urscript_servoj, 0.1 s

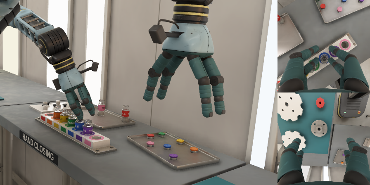R joints 50 115 -46 114 107 -90 -85, 315 -495 213, 0 0 -100, 0 100 0, 112, tips 19 -66 131, 19 66 131, -19 66 131, -19 -66 131. L joints 95 18 -107 111 -116 61 -26, 431 -58 81, 35 -27 -90, -61 -79 0, 23, tips 19 20 131, 19 -20 131, -19 -20 131, -19 20 131. Torso joints 711. Base. Camera -165 -859 332, 70 69 -18, 71 -70 7
servoj([0.8717, 2.0072, -0.7980, 1.9839, 1.8720, -1.5689, -1.4839]) # right
rq_move(0) # right
set_thumb([0.019, -0.066, 0.131]) # right
set_index([0.019, 0.066, 0.131]) # right
set_middle([-0.019, 0.066, 0.131]) # right
set_ring([-0.019, -0.066, 0.131]) # right
servoj([1.6494, 0.3176, -1.8599, 1.9444, -2.0236, 1.0654, -0.4453]) # left
rq_move(202) # left
set_thumb([0.019, 0.020, 0.131]) # left
set_index([0.019, -0.020, 0.131]) # left
set_middle([-0.019, -0.020, 0.131]) # left
set_ring([-0.019, 0.020, 0.131]) # left
set_torso([0.711])
set_base([0.000, 0.000, 0.0000])

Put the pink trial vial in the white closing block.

servoj([0.8713, 2.0063, -0.7965, 1.9846, 1.8716, -1.5697, -1.4821]) # right
servoj([1.6918, 0.4078, -1.8291, 1.9115, -1.9181, 1.0503, -0.6001]) # left
rq_move(180) # left
set_thumb([0.019, 0.024, 0.131]) # left
set_index([0.019, -0.025, 0.131]) # left
set_middle([-0.019, -0.024, 0.131]) # left
set_ring([-0.019, 0.024, 0.131]) # left
set_base([0.000, 0.000, 0.0001])
